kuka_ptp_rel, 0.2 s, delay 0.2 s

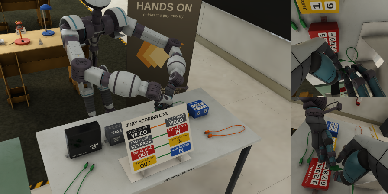R joints 95 23 -94 64 -62 62 151, 783 10 205, -29 3 -96, 39 92 -9, 29, tips 21 34 153, 30 83 154, 6 83 154. L joints 72 45 -74 91 110 -45 139, 755 30 190, 32 -95 1, 15 6 99, 0, tips 22 -44 153, 24 -73 155, 9 -55 81. Torso joints 556. Base. Camera 1719 -979 1268, -60 55 -58, 64 77 6

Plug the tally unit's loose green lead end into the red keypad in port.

R: PTP_REL {A1 0.01, A2 0.11, A3 0.01, A4 0.13, A5 0.00, A6 -0.03, A7 0.01}
R: GRIP(13.7)
R: SET_thumb({thumb_x 0.1, thumb_y 2.5, thumb_z 0.0})
R: SET_index({index_x 0.0, index_y -3.5, index_z 0.0})
R: SET_middle({middle_x 0.0, middle_y -4.5, middle_z 0.0})
L: PTP_REL {A1 0.04, A2 0.00, A3 -0.05, A4 0.09, A5 -0.10, A6 0.05, A7 0.13}
